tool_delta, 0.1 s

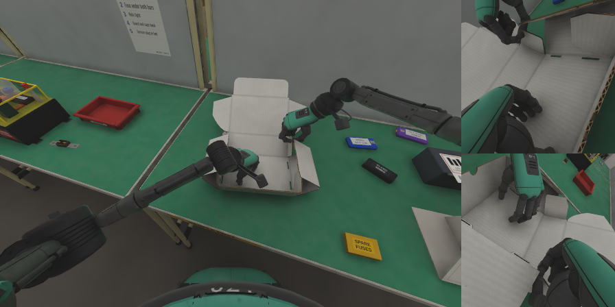R 212 453 423, 9 100 2, -99 8 15, 0, tips 18 38 106, 19 51 108, 6 43 66, -9 40 59, -21 40 53. L 55 511 323, 0 100 1, -61 1 -79, 56, tips 15 -10 124, 21 -81 126, 4 -82 125, -13 -80 121, -27 -82 109. Base. Head 0 46. Camera 529, 0 77 63, 100 0 0

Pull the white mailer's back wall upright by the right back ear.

R499517503517507509500t503520485i505479482m500500498r500501498l500501499 L499502512498500500485t501488499i501500500m500505500r500500500l500500500 B500500500 E500500
